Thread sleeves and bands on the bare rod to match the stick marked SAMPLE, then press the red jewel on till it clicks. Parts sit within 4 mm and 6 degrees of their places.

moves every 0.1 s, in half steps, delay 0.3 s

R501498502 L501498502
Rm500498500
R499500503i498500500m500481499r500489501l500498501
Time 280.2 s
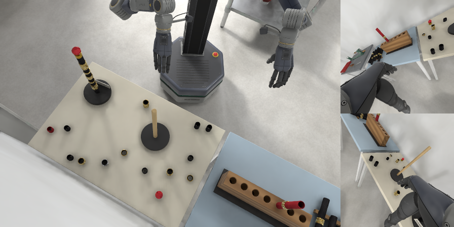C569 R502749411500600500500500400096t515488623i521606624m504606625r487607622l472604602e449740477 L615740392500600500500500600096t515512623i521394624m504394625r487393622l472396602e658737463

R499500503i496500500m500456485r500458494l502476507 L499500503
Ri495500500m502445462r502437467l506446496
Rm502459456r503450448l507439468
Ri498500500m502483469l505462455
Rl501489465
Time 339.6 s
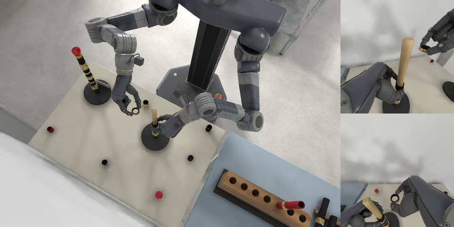C569 R476720342548577458434500425013t516528624i515568625m506545563r490543556l478542551e429728434 L494753336444577531549500587014t515474625i516434626m506455563r490457556l478458551e597764346

R512484505499498498500t500504499i500496499m500499503r500499502 L559512471500492500500m500501507r500501504l501501503
Rr500500502 L569532468500486500500i499499500m500500505r500501506l501500505e553534532
L575550468500480500500i499500500m500499504r500501505e557548548
Rm500500501r500500501l501500501 L576564469500478500500r500501505l500500504e552558561
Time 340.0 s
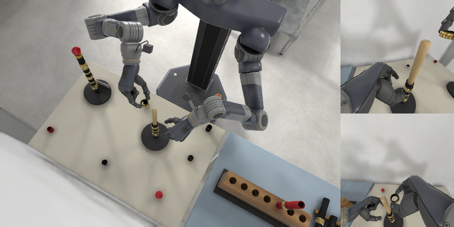C569 R482712344550577460437500422014t516527624i515568625m506545564r490542557l478541553e431722432 L503752331443577530547500588026t515482625i516425626m506457569r490458559l478460554e602764347

L575572470500480500500r500500502l500500502
L572574469500482500500r500500501
L568576471500486500500
L566578470500488500500
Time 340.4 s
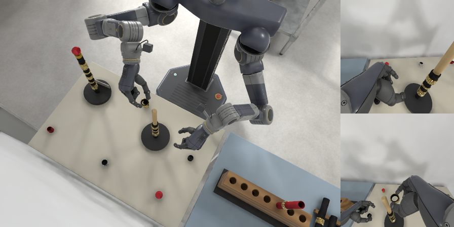C569 R482712344550576460437500422014t516527624i515568625m506544566r490542559l479541554e431722432 L521766322439576520531500595027t515482625i515424625m506456574r490460566l478461559e616778362

R501498502 L564578471499488498500e511540573
L557572476499488498500e507532564
L543552483500490500500
L527532491499492498500
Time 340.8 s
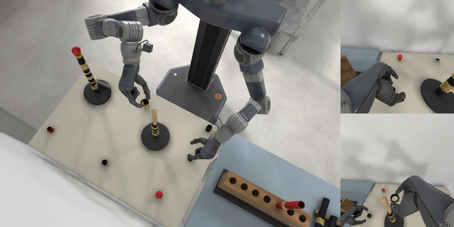C569 R482712344550576460437500422014t516527624i515568625m507544567r490542559l479541554e431722432 L536784315437576513521500598027t515482625i515424625m506456574r490460566l479461559e620790380

L513516498
L503504501
hold
hold
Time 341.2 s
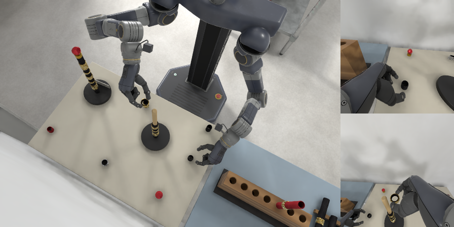C569 R482712344550576460437500422014t516527624i515568625m507544567r490542559l479541554e431722431 L542793312437577509515501599027t515482625i515424625m506456574r490460566l479461559e619794388

hold
hold
R499500503
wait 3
R512498497 L494506501t500497500i501503500
R522498489 L487514500t500492499i501507499m500500499r500500499l500500499
R529500481 L477524498t500497500i500502500m500500501r500500501l501500500
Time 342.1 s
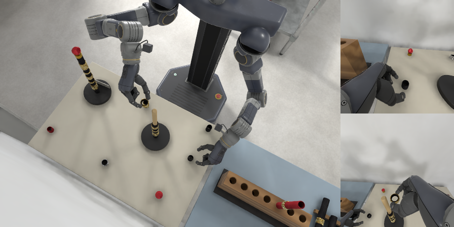C569 R482712344550576460437500422014t516527624i515568625m507544567r490542559l479541554e431722432 L542793312437577509515501599027t515482625i515424625m506456574r490460566l479461559e619794388

R532500480 L471530496t500494499i500505499m500500499r500500499l500500499
R528498484 L475526499t499497500i499503500m500500501r500500501l500500501
R520498490 L483516502
R513500496 L492506502500500500500t500498501i500502501
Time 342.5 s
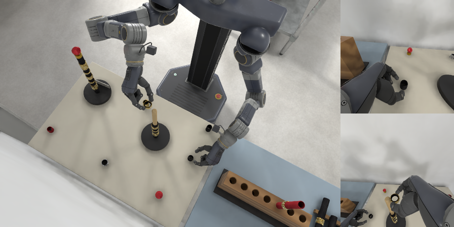C569 R487712341550576460437500422014t516527624i515568625m507544567r490542559l479541554e434720427 L538797311437577510515500599020t515477624i515428625m506456574r490460566l479461559e617795388

R506504499 Lt500497500i500503500
R503508501 Lt500496500i500504500
R501512502e497504504 Lt500495500i500505500
R499516503e495506507 Lt500499500i500501500
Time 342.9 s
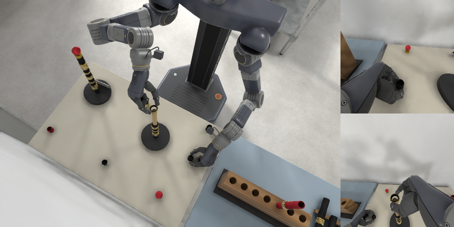C569 R491712339550576460437500422014t516527624i515568625m507544567r490542559l479541554e435719424 L535800311437577510516500599015t515474624i515431625m506456574r490460566l478461560e616796388

R499524503 L500496500t501495499i501504499m500500499r500500499l501500499
R501542502t499504499i501495499 L500486500t501491497i501509497m500500497r500500497l501500497
R501560502 L499468503t501489497i501511497
R499580503e489550514 L495440507500502500500m500500497r500500497l501500497e516476459
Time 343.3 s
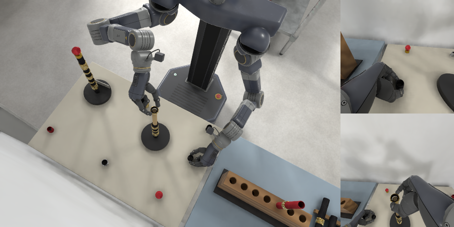C569 R491716338550576460437500422014t516527624i515568625m507544567r490542559l479541554e434721425 L535800311437577510516500599012t515472625i515433626m506456574r490460566l478461560e616796388

R500592504e490556520 L487418511500504500500t501489497i502511497m500500497r500500497l501500497e518464440
R502584504e493554517 L477406518500504500500m500500497r500500497e510456430
R501568502e497544512 L469404524500506500500m500500497r500500497l500500498e502450426
R501550502e498532510 L464404526499506498500m500500497r500500497l500500498e494446423
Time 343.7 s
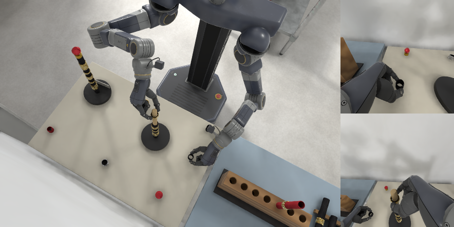C569 R491731338550576460437500422014t515527624i515568625m506544567r490542559l479541554e432732428 L534790312437577510517500599010t515471624i515435625m507456571r490460563l479461556e618791380

R502534504 L463404529499506498500e487440424
R499522503 L463404529500508500500m500500497r500499498l500499498e481436429
R499512503t501503500i500496500 L465404528501510502500e476432434
Rt500501500i500499500 L465404528501508502500m500500497r499499498e471428436
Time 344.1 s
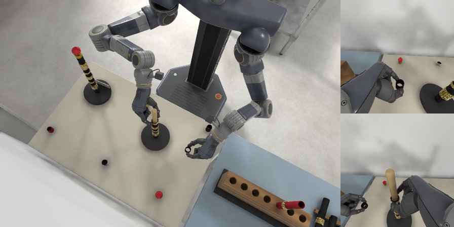C569 R491745338550576460437500422014t515527624i515568625m506544567r490542559l479541554e431740431 L527769317438578513520500598010t515470624i515435625m507456567r491460559l479461553e618779363

Rt500499500i500501500 L465406528500508500500e465426442
R501498502t500498500i500502500 L465406528500508500500m500499498r499499499l500499499e459424449
R499498503t500501500i500499500 L462406527501506502500e458422456
R492496511t500500499i500500499 L460406528501506502500
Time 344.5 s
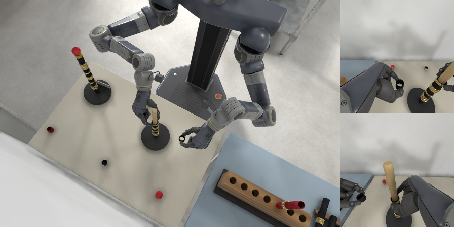C569 R491748338550576460437500422014t515527624i515569625m507544567r490542559l479541554e431741432 L520751322439577516526500597010t515470624i515435625m507456564r490459557l479460552e613767352

R482494518t500493500i500506500m500500502r500500502l500500501 L460408528r500498499l500499500
R470492526t500490500i500509500m500500505r500500503l500498503 L460412526498504501500
R463492534m500500506r500500503l500499504 L463420525
R462502541500504500500t500495500l500499504 L474440519e465446493
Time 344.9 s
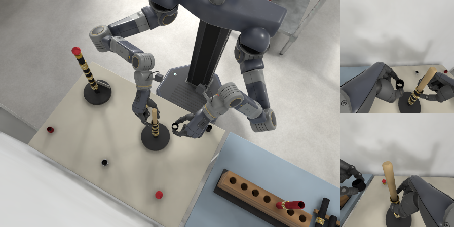C569 R490748339550576460437500422015t515526624i515569625m506544567r490542559l479541554e431741432 L512730328439577520531500595011t515470624i515435625m507455562r490458556l478459551e604749342

R466518548500508500500m500500503r500500502l500500502 L484464512501500502500e483466497
R474540557500512500500r500500502e490532565 L494484505
R481560565500514500500l501500501e498544572
R489570568500514500500r500499501e506556575
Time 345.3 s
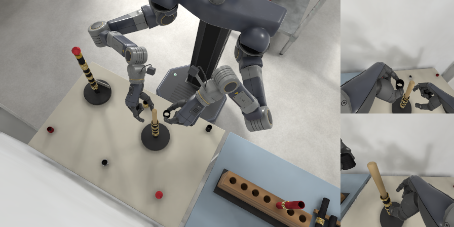C569 R482747346550576459436500423029t515517624i515578625m506544573r490542563l478539558e428744441 L504713333440577520532500595011t515470624i515435625m507455562r490457556l478458551e593733338

R492572566500510500500r500499501e515562577 L501500502
R493574563500506500500r500499501e524562586
R493574563500504500500r500499501e533560595
R493572563e544552603
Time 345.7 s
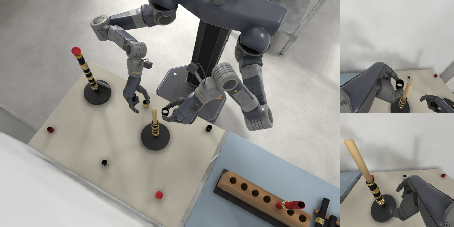C569 R477761361545576453428500430030t515516624i515578625m506544574r490541565l479539559e428757462 L503711334439577521532500595011t515470624i515435625m507455562r490457556l478458551e593732338

R495570563e553540608 L503498501
R497566562503502501500e555526602
R497560557503504501500e553514590
R498542541
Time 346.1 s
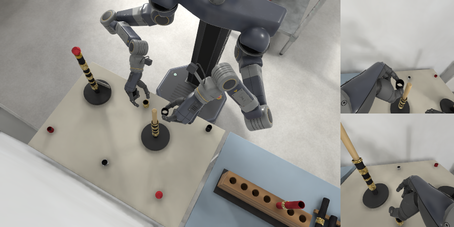C569 R475778375544576452426500432030t515516624i515578625m506544574r490540566l479539560e438769485 L503711334439577521533500595011t515470624i515435625m507455562r490457556l478458551e593731338

R499526525503502501500
R499512512
R500504504
R501500502500500500500
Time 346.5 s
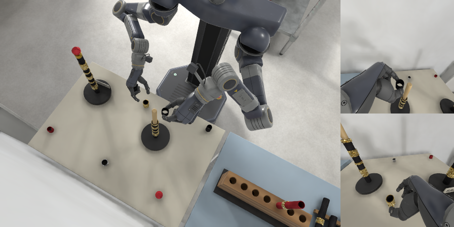C569 R475788385543576451425500434030t515516624i515578625m506544574r490540566l479539560e447771499 L503711334439577521532500595011t515470624i515435625m507455562r490457556l478458551e593732338

hold
hold
hold
R505506496t500502500i500498500 L489498505
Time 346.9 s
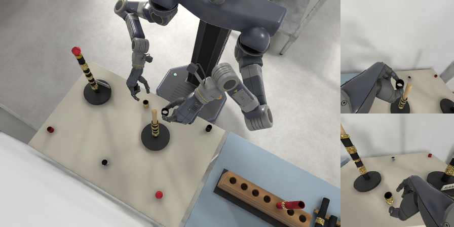C569 R474790386542577452425500434030t515516624i515578625m506544574r490540566l479539560e448771501 L503711334439577521532500595011t515470624i515435625m507455562r490457556l478458551e593732338

R507516488t500507500i500493500m500500498r500500498l500500499 L478500509
R510524480t500502500i500498500m499500500r500501500l500499500 L470500512
R512528474t500506499i500494499m500500499r500500499l500500499 L469500513
R512526479t500503500i500496500m500500501r500500501l500500501 L473500513
R511518486 L480498510
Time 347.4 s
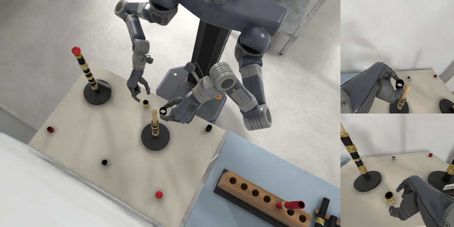C569 R475793384543577452425501434024t515519624i515574625m506544573r490540565l479539559e449775498 L499711335439577521532500595011t515470624i515435625m507455562r490457556l478458551e589731338

R505508493t500502501i500497501 L489500505
Rt500503500i500496500 L495504504
Rt500504500i500495500 L499508503
Rt500504500i500494500 L501512502
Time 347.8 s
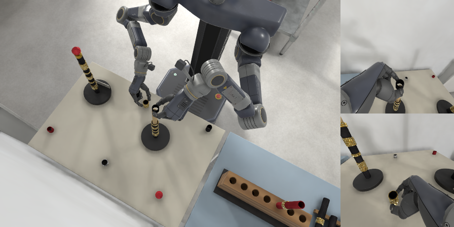C569 R477797380543577452425501434019t515523624i515571625m506543574r490540566l479539560e450778494 L494711337439577521532500595011t515470624i515435625m507455562r490457556l478458551e586730338

Rt500499500i500499500 L503518501
R503496501t500504499i500496499l500500499 L503524501
R503486501t500508498i501493498m500500497r500500497l501500497 L503540501e516526501
R500468500 L503560501
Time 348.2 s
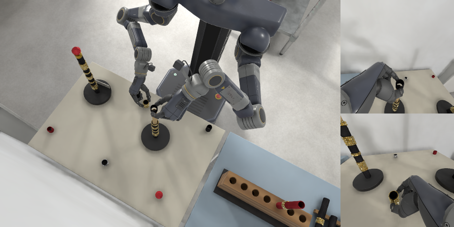C569 R477798380543577452425500434015t515525625i515567626m506544574r490540566l479539560e450779494 L493713337439577521533500595011t515470624i515435625m507455562r490457556l478458551e586732338

R500442496t501509498i501491498m500500497r500500497l501501497 L503578501
R503420488m500500497r500500497l501500497e456486441 L501586502
R502410477m500500497r500500497l500500498e443474414 L501576502
R502404468t501510498i501491497m500500497r500500497l500500498e439462398 L503560501
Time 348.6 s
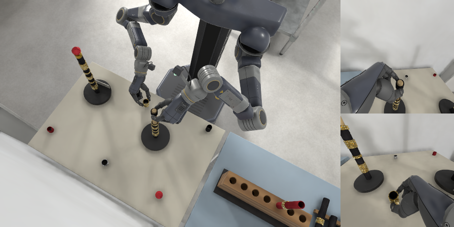C569 R477793379542577452424501434014t515526624i515566625m506544571r490540563l479539557e448778491 L493724337439577521532500595011t515470624i515435625m507455562r490457556l478458551e589742339

R501404462500502500500t501511498i502490497m500500497r500500497l500500498e444448394 L503544501
R500404460t501512497i502489497m500500497l500501498e452434397 L502530504
R499404458498500501500m500500497r500501498l500501498e461428410 L501516502
R499402458498496501500m500500497e470424421 L503508501t500492498i501508498
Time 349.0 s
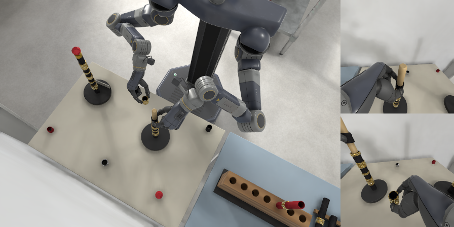C569 R477775375543577452425501434014t515526624i515565625m507544568r490540560l479539555e438772476 L493739337439577521532500595011t515470624i515435625m507455562r490457556l478458551e593751341

R502402459500492500500m500501498r499501499l500501499e481424429 L503502501t500497499i500503499
R507404459500490500500e490428434 L501500502t500501500i500499500
R509406460498490501500m500501499r499501499l500501499e496428442 Lt500502500i500498500
R511406459498490501500 L503498501t501500500i501500500
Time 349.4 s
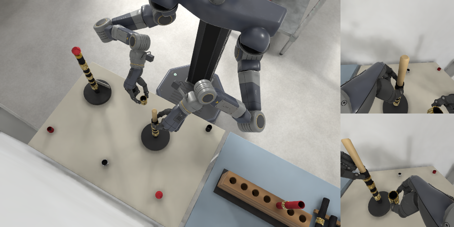C569 R477751364543577453426501433013t515527624i516565625m507544564r491541558l479541552e428752451 L493744337439577521532500595011t515470624i515435625m507455562r490457556l478458551e594754342

R511406459497490499500 L514494497t500501500i500499500
R511408459499490498500t501511498r500502499 L528492493t500507500i500494500m500501502r500501501l500501501
R512410461500492500500e516436455 L539492490t500509500i500492500m500501506r500501502l500500503e513504505
R512418465498492501500e517440463 L549494487500502500500t500508500i500494500m500500507r500502506l500501504e539506508
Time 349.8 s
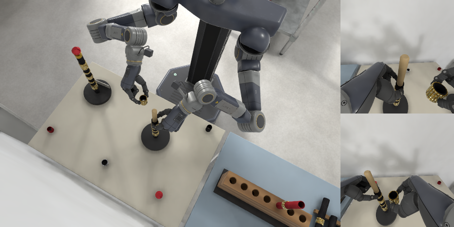C569 R479730354546577456431500427014t515527624i516565625m507545563r490542557l478542551e428736438 L494744337439577521532500595014t515472624i516433625m507455562r490457556l478458551e595755342

R507440474497494499500e515460472 L559504489500508500500m500500506r500501504l501502506e559518516
R506464484497496499500 L568518493500512500500m499500506r500501507e562534527
R502484495 L575536499500516500500i500499500r500501505l500500502
L580550505500520500500r500501503l500500502
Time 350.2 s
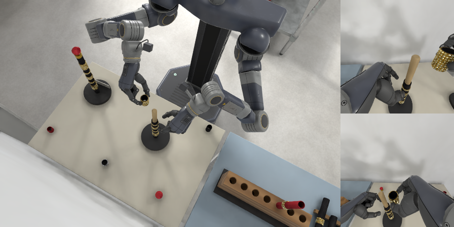C569 R481713347549577459436501423014t515526624i516565625m507545563r490543556l478542551e431725430 L501743334439577521533500594024t515480624i515426625m507456568r490458559l478459554e600756343

L583558511500520500500m500500501r500500502
L580560514500520500500r500500501l501501502
L577564516500522500500
L575566517499524498500m500500501e535552576
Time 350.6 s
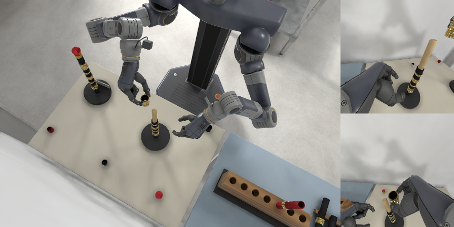C569 R482708344550576460437500422014t515526624i516565625m507545563r490543556l478542551e432722428 L520752334443577529545500589027t515482624i515424625m506456573r490460565l478460558e618771357

L575566517499524498500
R501498502 L575566517499522498500
L575566517499520498500
L574564515499520498500
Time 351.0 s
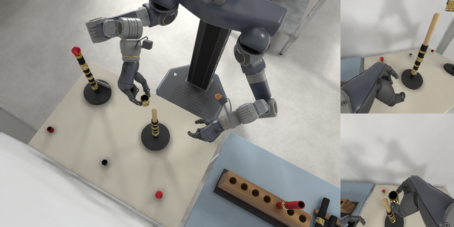C569 R482708344550576460437500422014t515526624i516565625m507545563r490543556l478542551e432722428 L538767337448577538560501580027t515482624i515424625m506456574r490460566l479461560e626784375

L571562514501518497500
L565558515501514497500
L548542512500510500500
L530524507500506500500e504502518
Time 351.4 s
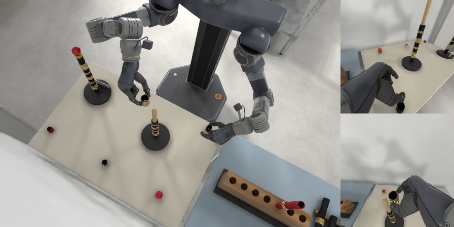C569 R482708344550576460437500422014t515526624i516565625m507545563r490543556l478542551e432722428 L553780340454577545570501572027t515482624i515424625m506456574r490460566l479461560e626791387

L512510503
L503502501
hold
L501498502
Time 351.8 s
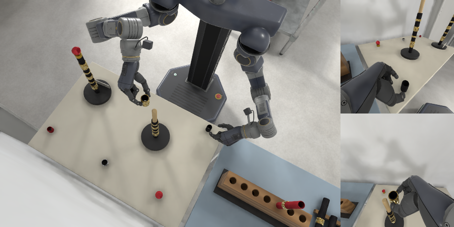C569 R482708344550576460437500422014t515526624i516565625m507545563r490543556l478542551e432722428 L564790343457576549575500566027t515482624i515424625m506456574r490460566l479461560e626794396

R503498501 L499500503t500499500i500502500
R511498495 L494506505t500496500i500504500m500500499r500500499l500500499
R519500489 L487512509t500499500i500502500m501500500r500500499l501500500
R525500483 L480522514t500496500i500503500m500500499l500500499
R529498481 L475530517i500503500m500500501r500500501l500500501
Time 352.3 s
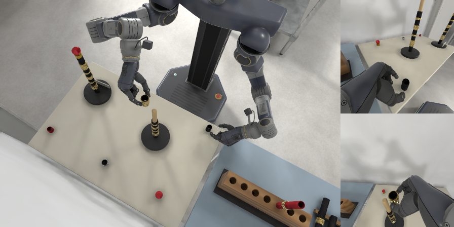C569 R482708344550576460437500422014t515526624i516565625m507545563r490543556l478542551e433722427 L564790343458576549575500566026t515481624i515425625m506456574r490460566l479461560e625794396

R524498486 L477526516t500496500i500504500
R517500489 L484516512t500496500i500504500
R513502494 L492506506t500496500i500504500
R506504499 Lt500496500i500504500
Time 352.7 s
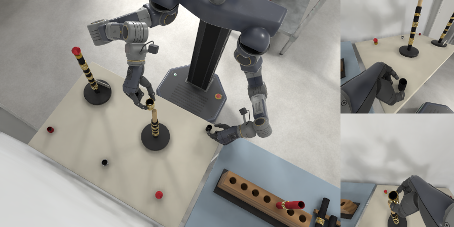C569 R488708340550576460437500422014t515526624i516565625m507545563r490543556l478542551e436720423 L559796346457576549575500566020t515477624i516429625m506456574r490460566l479461560e620798400

R503508501 L501500502t500496500i500504500
R501512502 Lt500496500i500504500
R499516503 Lt500499499i500502499m500500499r500500499l500500499
R499524503e493514508 L501496502t500495498i500506498m500500498r500500498l500500498
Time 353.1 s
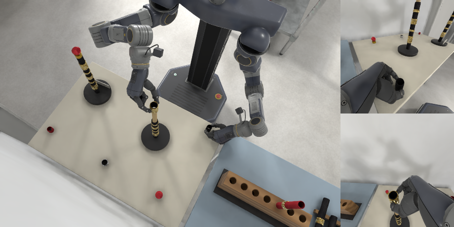C569 R490709338550576460437500422014t515526624i516565625m507545563r490543556l478542551e437720421 L557797347457576549575500566014t515474624i516433625m506456575r490460567l479461560e619798401

R500542504e492520511 L501486502t500490497i501510497m500500497r500500497l501500497
R500558504 L498470501t501489498m500500497r500500497
R501568502 L488444499500498500500t501490498m500500497r500500497l501499497
R501568502 L479422497500496500500t501490498i501509498m500500497r500500497
